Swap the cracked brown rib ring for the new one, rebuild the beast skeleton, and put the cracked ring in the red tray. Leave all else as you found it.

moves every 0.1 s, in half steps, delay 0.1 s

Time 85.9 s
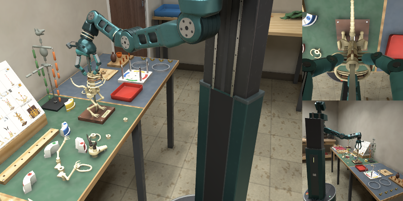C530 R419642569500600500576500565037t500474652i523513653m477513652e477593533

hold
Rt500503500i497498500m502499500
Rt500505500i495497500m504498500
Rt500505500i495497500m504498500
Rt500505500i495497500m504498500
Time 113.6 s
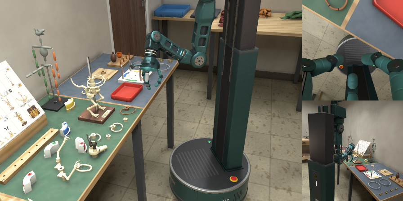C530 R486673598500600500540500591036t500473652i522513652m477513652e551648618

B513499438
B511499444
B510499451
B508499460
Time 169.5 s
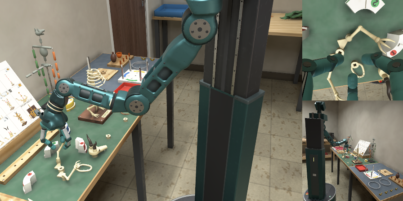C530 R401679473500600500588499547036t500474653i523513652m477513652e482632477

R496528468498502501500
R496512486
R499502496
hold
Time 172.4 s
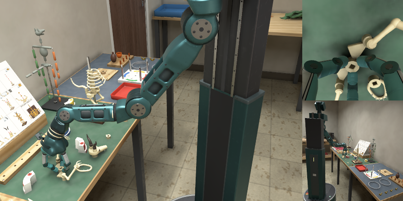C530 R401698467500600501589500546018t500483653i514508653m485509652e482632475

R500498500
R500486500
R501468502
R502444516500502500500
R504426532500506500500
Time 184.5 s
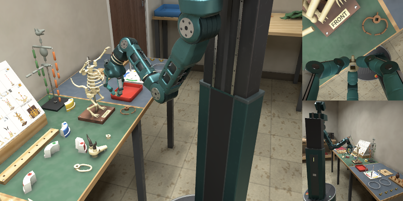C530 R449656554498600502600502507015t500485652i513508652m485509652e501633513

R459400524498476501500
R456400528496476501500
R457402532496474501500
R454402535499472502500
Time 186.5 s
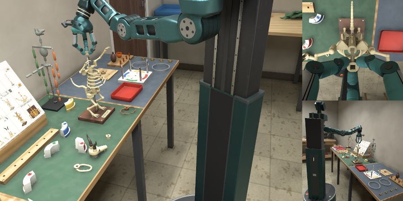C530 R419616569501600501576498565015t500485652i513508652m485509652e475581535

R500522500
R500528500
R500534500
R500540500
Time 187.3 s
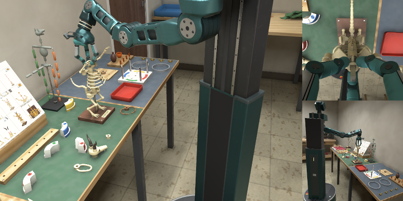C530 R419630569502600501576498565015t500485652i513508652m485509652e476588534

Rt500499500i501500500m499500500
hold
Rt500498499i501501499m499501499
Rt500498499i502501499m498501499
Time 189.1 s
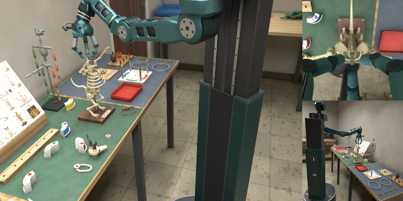C530 R419616568501600502576498564032t500476652i521512652m479512652e474581534

R456476414499510498500
R455494402499512498500
R462516398500514500500
R474536401502514499500
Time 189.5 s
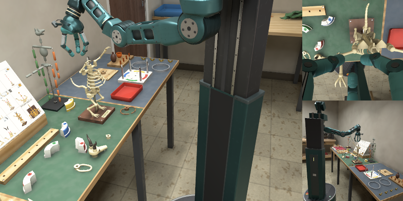C530 R410612550502600502581497558032t500476652i521512652m479512652e468589524

R490556408502514499500
R504570414502514501500
R515582426501514502500
R524588436500514500500
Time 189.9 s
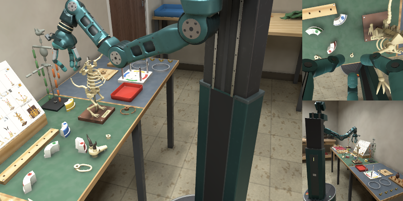C530 R408624532502600503587497549032t500476652i521512652m479512652e469608511

R532592448500514500500
R540596458500514500500
R548596471499514502500
R553598482499514502500
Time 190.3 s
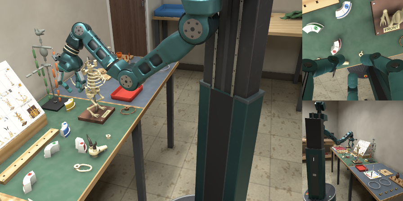C530 R417646520501600503592498539032t500476652i521512652m479512652e481626501

R556596491498514501500
R559596495498514501500
R560596498498516501500
R560596498498514501500
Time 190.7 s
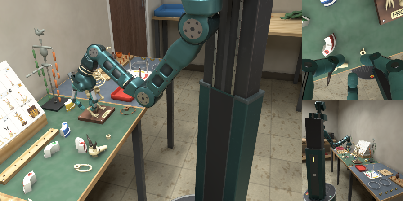C530 R429667519501600501596499529032t500476652i521512652m479512652e497638495

R556588501499514502500
R550580501499512502500
R535558501500510500500
R523538502
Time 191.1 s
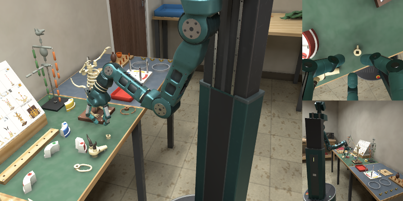C530 R439682519500600500598500521032t500476652i521512652m479512652e510645489

R511518501500502500500
hold
hold
hold
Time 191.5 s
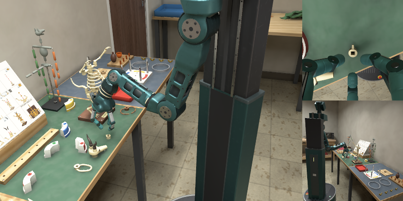C530 R441685519500600500598500519032t500476652i521512652m479512652e512645488

R500512500
R500528500
R502546499
R502556499
R500550500
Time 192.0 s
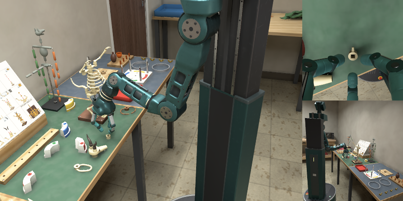C530 R441694519500600500598500519032t500476652i521512652m479512652e513646487

R500536500
R500518500
hold
hold
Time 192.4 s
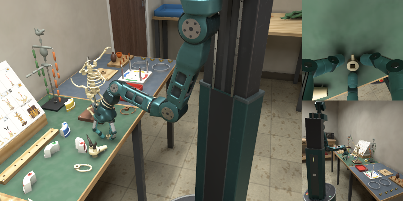C530 R441699519500600500598500519032t500476652i521512652m479512652e514646487

Rt500502500i498499500m501499500
Rt500504500i496498500m503498500
Rt500504500
Rt500504500i496498500m503498500
Rt500504500i496498500m503498500
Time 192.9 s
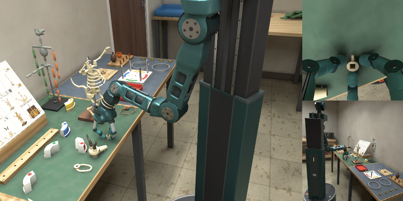C530 R441699519500600500598500519025t500480652i518510652m481511652e514646487

Rt500504500i496498500m503498500
Rt500504500i496498500m503498500
Rt500502500i498499500m504498500
Rt500502499i497498498m503498499
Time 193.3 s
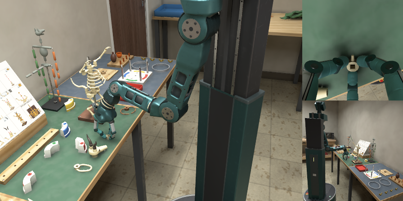C530 R441699519500600500598500519018t500484653i515508653m484509653e514646487

Rt500506497i491495495m508496496
Rt500510495i487492492m512493493
Rt500510495m513493493
hold
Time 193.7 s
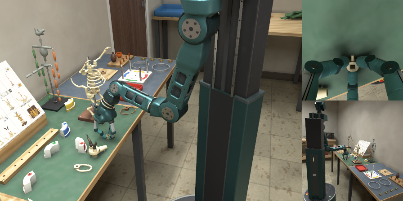C530 R441699519500600500598500519015t500485652i513508652m485508652e514646487

hold
R500486500
R498468501
R485440500500498500500
R473416499501494498500
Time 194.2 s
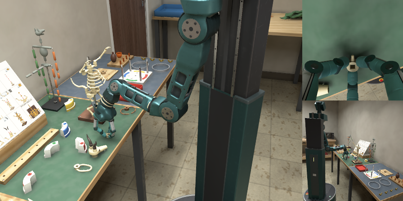C530 R440692519500600500598500520015t500485652i513508652m485508652e512645488

R461402500501490498500
R451398501502488499500
R445398502502488499500
R441398503501488498500
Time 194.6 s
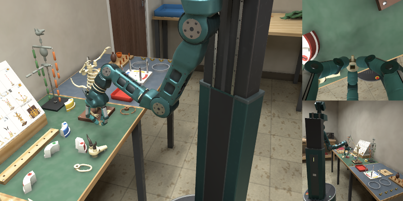C530 R432674519500600502596499526015t500485652i513508652m485508652e500640493

R442398507501488498500
R440400510501486498500
R440402516501486498500
R442402522501486498500
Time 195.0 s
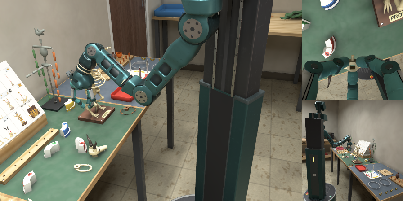C530 R419653521502600503594497535015t500485652i513508652m485508652e483627501

R447402533499484498500
R454406544498484501500
R462408560498486501500
R472414574498486501500
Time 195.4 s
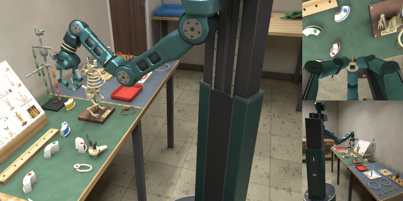C530 R408633529502600503589497545015t500485652i513508652m485508652e470609510

R485424585496486501500
R498434594496486501500
R520450598498484501500
R541466599499484502500
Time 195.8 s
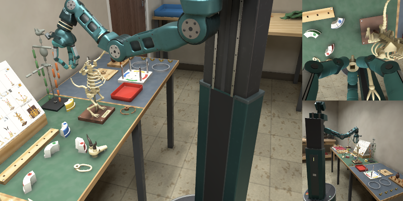C530 R407616550502600501583497556015t500485652i513508652m485508652e467588524

R554482593499486504500
R555490582499488504500
R543496559501490502500
R528498536500494500500
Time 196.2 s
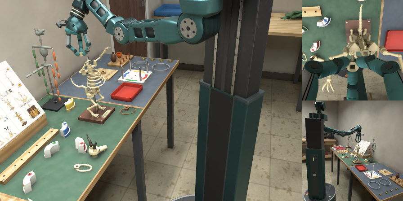C530 R417613566500600500578500563015t500485652i513508652m485508652e474581534

R512500515
hold
hold
hold
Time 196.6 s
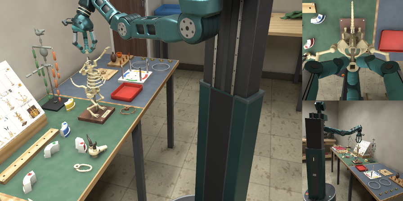C530 R419613569500600500577500564015t500485652i513508652m485508652e475580536

R500506500499500498500
R500512500499500496500
R498518501
R498520501499500498500
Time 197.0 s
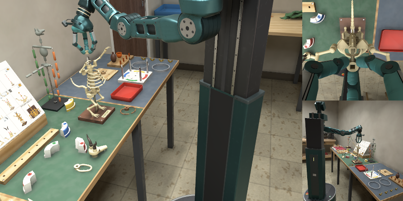C530 R419615569502600500577499564015t500485652i513508652m485508652e475579535

R500522500
R500522500
R502530499i489493494m512492492
R502540499
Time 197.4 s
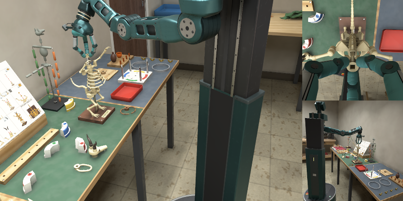C530 R419620569502600499577499564015t500485652i513508652m485508652e475582535

R500542500
R500534500t500507497i491494496m509494495
R500520500t500502499i497498499m503498499
Rt500499500i501500500m500500501
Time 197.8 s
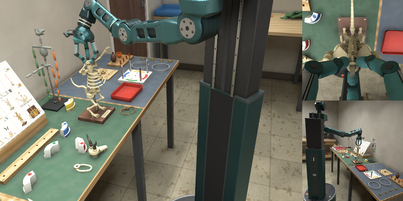C530 R419628569502600499577499564016t500485652i514508652m485508651e476586534

Rt500499500m499501500
Rt500498500i501501500
Rt500498499i502501499m498501499
Rt500494500i505503500m495503500
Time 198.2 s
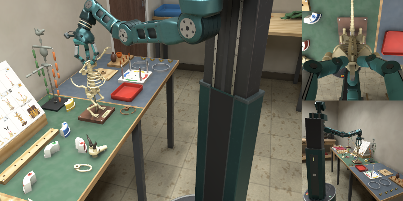C530 R419628569502600499577499564020t500482652i516509652m483510652e476585534

Ri505503500
hold
Rt500498500
hold
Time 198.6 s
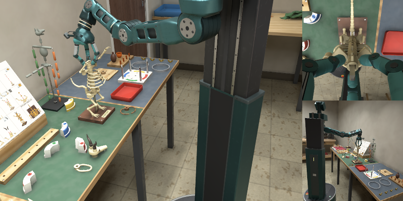C530 R419628569502600499577499564032t500476652i520512652m479512652e476585534

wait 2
R500482500
R500464500i501500500
R499444498
R498436494t500498500i502501500m499501500
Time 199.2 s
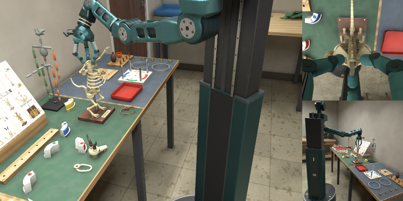C530 R419621569502600499577499564032t500476652i521512652m479512652e475582535

R484436471499498498500
R467450445
R451474418499498498500
R447500402500496500500
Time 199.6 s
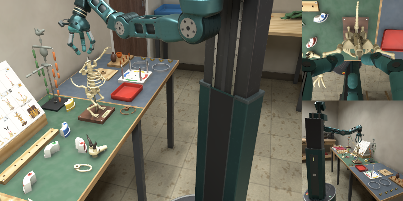C530 R413611559503600499576498565035t500474652i522513652m478513652e470579531

R455524396
R467540399500496500500
R483556405498496501500
R494566408499494502500
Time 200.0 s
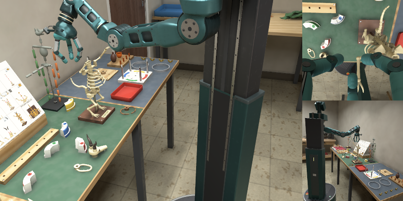C530 R406617540503600500574498567035t500474652i522513652m478513652e465592519

R503574412501494502500
R506576415500494500500
R511580416500494500500
R511580418499494502500
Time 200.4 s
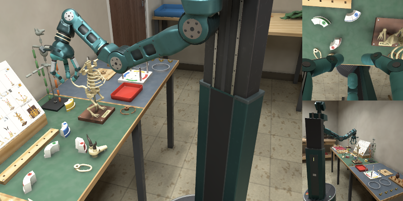C530 R406632522502600500571499570035t500474652i522513652m478513652e469610507

R514582420499494502500
R514582420500494500500
R516582419500494500500
R516580419500494500500
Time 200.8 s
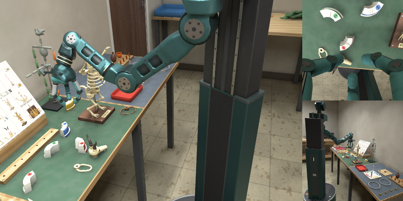C530 R409652503501600500568499574035t500474652i522513652m478513652e476624496

R516582421501494502500
R514582422
R516582421500494500500
R516580421500494500500
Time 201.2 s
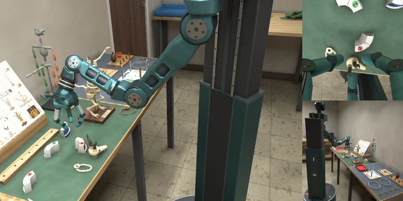C530 R413669486501600501565499576035t500474652i522513652m478513652e484633486

R513576426499494502500
R513570432499496502500
R509552450500496500500
R506532469
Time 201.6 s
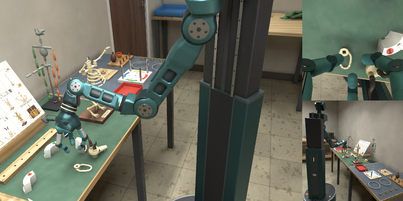C530 R415683473500600500562500578035t500474652i522513652m478513652e491638479

R502514485
hold
hold
hold
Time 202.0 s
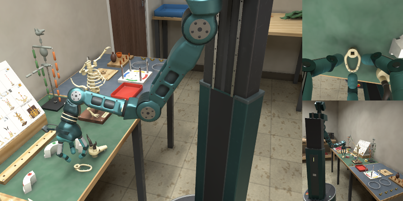C530 R415685470500600500562499579035t500474652i522513652m478513652e491638478

R500512500
R500528500
R502546499
R502554499
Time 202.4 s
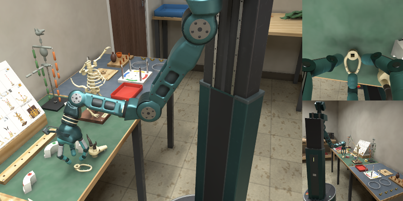C530 R416692470501600500562499579035t500474652i522513652m478513652e492638478

R502550499
R500536500499498502500
R500518500
hold
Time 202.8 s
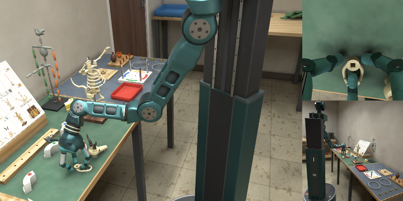C530 R416699470500600500561500579035t500474652i522513652m478513652e492639478

R500500500
Rt500502500i498499500m501499500
Rt500504500i496498500m503498500
hold
Rt500504500i496498500m503498500
Rt500504500i496498500m503498500
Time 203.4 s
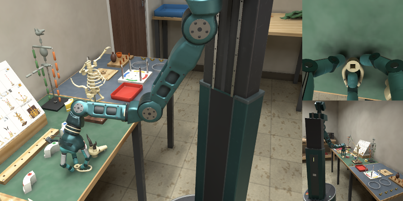C530 R416699470500600500561501579027t500478652i519511652m481511652e492639478

Rt500504500i496498500m503498500
Rt500504500i496498500m503498500
Rt500504500i496498500m504498500
Rt500501499i497498499m502499499
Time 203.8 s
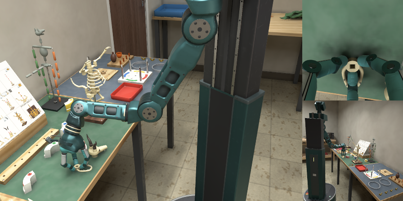C530 R416699470500600500561501579021t500482653i516509653m483510653e492639478

Rt500506497i491495495m509495496
Rt500511494i485492491m514492492
Rt500512494i484491490m516491491
Ri485491491
